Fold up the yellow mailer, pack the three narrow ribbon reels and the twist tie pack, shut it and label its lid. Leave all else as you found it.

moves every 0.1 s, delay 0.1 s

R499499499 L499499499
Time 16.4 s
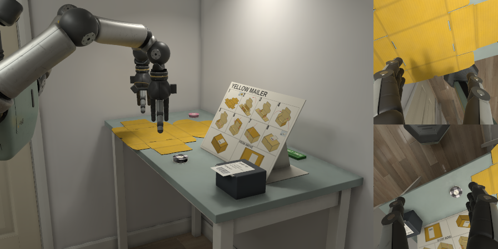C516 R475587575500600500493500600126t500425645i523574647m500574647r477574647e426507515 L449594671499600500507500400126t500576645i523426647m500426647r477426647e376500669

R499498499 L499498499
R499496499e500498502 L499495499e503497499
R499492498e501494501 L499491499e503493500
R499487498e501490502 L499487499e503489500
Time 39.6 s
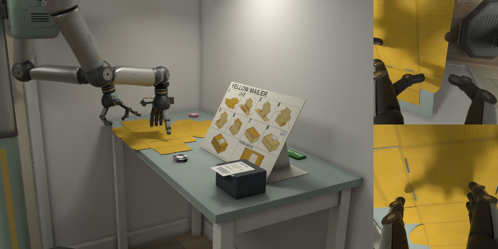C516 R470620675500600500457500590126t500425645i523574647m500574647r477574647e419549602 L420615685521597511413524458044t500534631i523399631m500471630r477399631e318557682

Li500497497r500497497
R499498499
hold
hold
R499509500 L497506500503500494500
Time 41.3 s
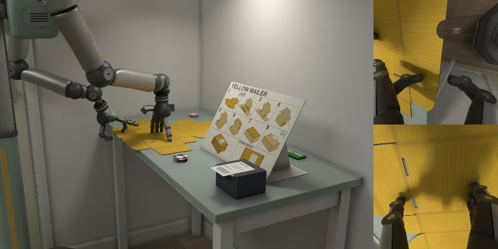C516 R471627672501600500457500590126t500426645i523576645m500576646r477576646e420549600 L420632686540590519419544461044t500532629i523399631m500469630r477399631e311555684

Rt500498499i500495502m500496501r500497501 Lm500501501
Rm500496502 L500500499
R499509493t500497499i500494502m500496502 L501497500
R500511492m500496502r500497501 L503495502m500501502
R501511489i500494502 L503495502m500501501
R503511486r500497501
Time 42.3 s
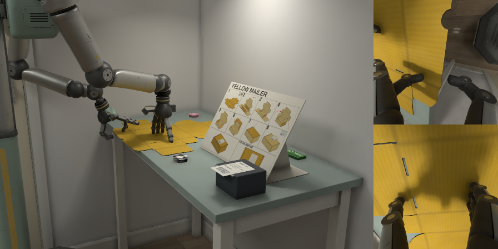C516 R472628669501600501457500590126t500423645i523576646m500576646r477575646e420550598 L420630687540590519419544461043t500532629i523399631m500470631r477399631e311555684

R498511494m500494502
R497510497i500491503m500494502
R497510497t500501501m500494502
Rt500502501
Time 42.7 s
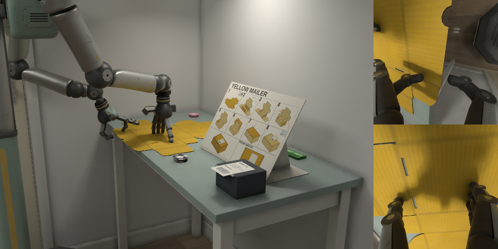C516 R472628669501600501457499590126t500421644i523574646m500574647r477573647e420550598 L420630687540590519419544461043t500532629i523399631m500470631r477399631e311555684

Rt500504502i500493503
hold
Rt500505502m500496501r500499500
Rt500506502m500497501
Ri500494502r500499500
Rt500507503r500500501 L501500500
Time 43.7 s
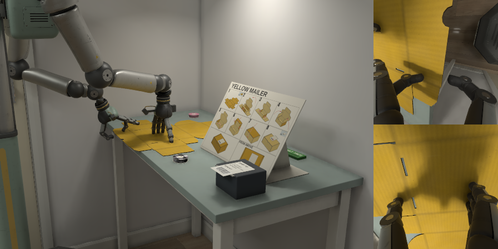C516 R472628669501600501457499590126t500422644i523574647m500574647r477573647e420550598 L421630687540590519419544461043t500532629i523399631m500470631r477399631e311555684

R495510495 L499500498
R491510493t500510504 L497500494
R487510491m500497501 L495500491
R484511489t500510504 L494499490500499500500
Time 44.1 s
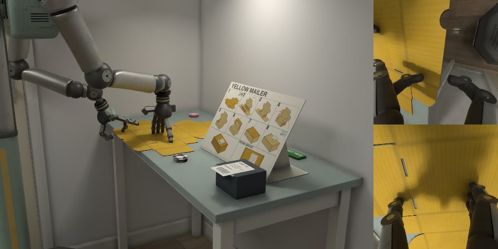C516 R471628669501600501457499590126t500422644i523574647m500574647r477574646e419551597 L420630685540590519419544461043t500532629i523399631m500470631r477399631e311555684

R486511490t500510504 L495499492
R490510492t500511504
R495511494r500500501
R499511496
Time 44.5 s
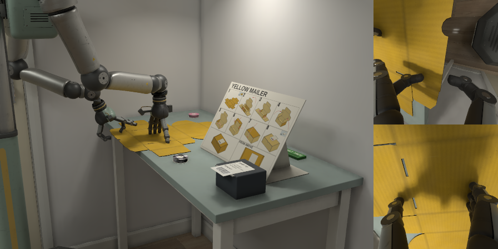C516 R469628667501600501457500590126t500423644i523575646m500575647r477574646e417552596 L418630683539590519419544461043t500532629i523399631m500470631r477399631e310555683

R500511497t500511504
R499510497499500501500i500492503
hold
hold
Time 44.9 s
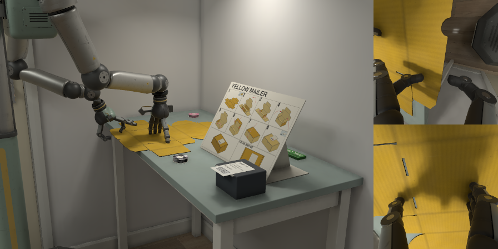C516 R469628667501600500457500590126t500424644i523575646m500575646r477575647e418551596 L418630683540590519419544461043t500532629i523399631m500470631r477399631e310555683

Rm500495501
Rt500511505m500495502 L501500500
Ri500491504r500498501 L504501502
Rt500512505r500498500 L508502504
R499511497m500495502 L513502506
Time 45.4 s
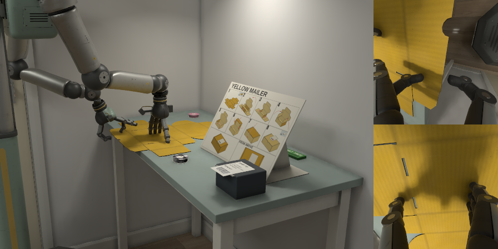C516 R469628668501600500457500590126t500424645i523575647m500574646r477575647e418551596 L419631683540590519419544461043t500532629i523399631m500470631r477399631e312555683

Rr500498500 L516500507
Rt500512504i500491503 L512496505499500502500
L506491503498500504500
L504487501496500507500
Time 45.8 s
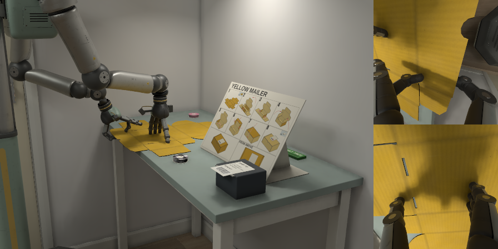C516 R469628668500600500457500590126t500424645i523575647m500574646r477574646e418551597 L424630686539590519419543460044t500532629i523399631m500470631r477399631e315556683

L505483501495500510500
Rr500498501 L508481503494500513500t500499499
Rt500513504m500494502 L512479505493499514500
Ri500490503 L516479506493499513500t500497498
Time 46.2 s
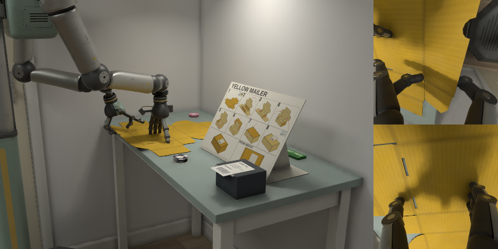C516 R469628668500600500457500590126t500424645i523575647m500574646r477574646e418551597 L426623687523597512413526458046t500534630i523399631m500470631r477399631e325558679

L520480508494500510500
Rr500497502 L523482509495501505500t500496497
Ri500490503 L525485510496500501500t500495497
L527490511496500499500
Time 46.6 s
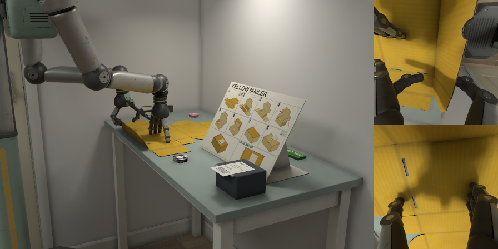C516 R469628668500600500457500590126t500424644i523575646m500574646r477575646e418551597 L432617690512599505411513457046t500534630i523399631m500470631r477399631e336559676

Rt500514505 L528496512496500498500t500495497
L526502512496500498500
Rr500497501 L524506511497501498500t500495498
L522509510497501498500
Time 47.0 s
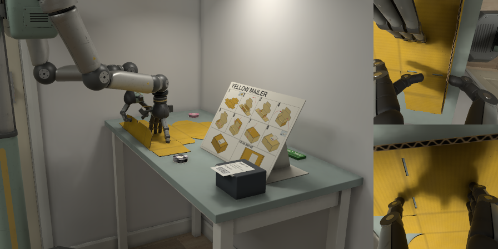C516 R469628668500600501457500590126t500424644i523574646m500574646r477574647e418551597 L443615695514599499411512456045t500533628i523399631m500470631r477399631e347558672

L517510508t500495499
Rt500514506 L503502501
L491492496502499500500
Ri500490504 L483490492504499501500t500496500
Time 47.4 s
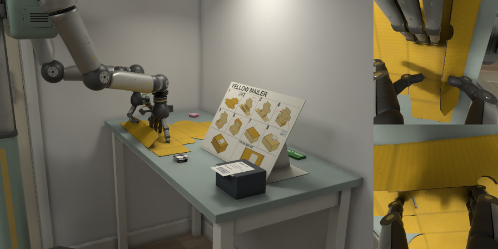C516 R469628668500600500458500591126t500424645i523574646m500574646r477574647e418551597 L449617697515599496411512457043t500531628i523399631m500470631r477399631e354557671

Rt500514505 L480491492504500502500t500498500
Rt500514505 L478488498502504502500t500499501
L477483505501508501500t500500501
R498511496 L476480508501510501500
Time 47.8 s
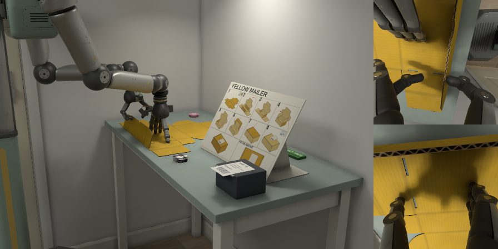C516 R469627668501600500458500591126t500425645i523574647m500574646r477574647e418551597 L440612695513599500410512459041t500529628i523399631m500470631r477399631e345558673

Rt500514504 L474480509502511501500t500501501
L468487511502514501500t500502501
Rr500496500 L460494514502517502500
L456497515502518502500t500502500
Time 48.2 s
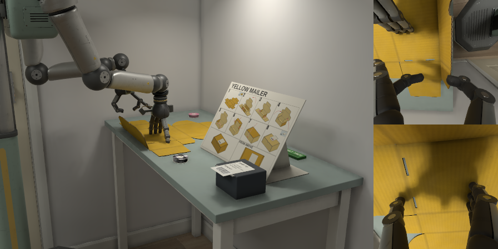C516 R469627668500600500458500591126t500425645i523574647m500574646r477574647e418551597 L426605700512599501403512478042t500530629i523399631m500470631r477399631e332559670

L456497515502518502500
Rr500497501 L457497515502519502500
L457497514503519502500
Ri500490503r500498501 L457498514503518502500
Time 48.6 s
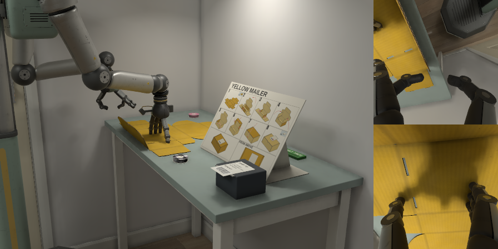C516 R469628668500600500458500591126t500425645i523574647m500574646r477573646e418551597 L410604707510599502401510503043t500531629i523399631m500470631r477399631e325558663

Rt500513505m500494503r500499502 L459499514502517502500
L467506511502514501500
L476516507502510501500
L487527504501506501500
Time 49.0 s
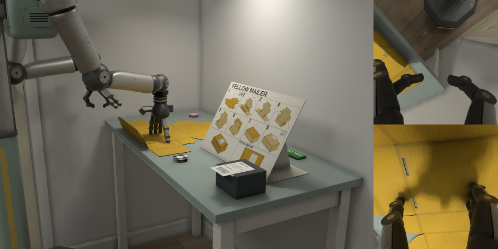C516 R469627668500600500458500591126t500425645i523574647m500574647r477573647e418551597 L393604713509600503404508528043t500531629i523399631m500470631r477399631e319555653

Rm500494502 L496534502
Rr500499500 L500538500
L500537499
L499523500r500498498
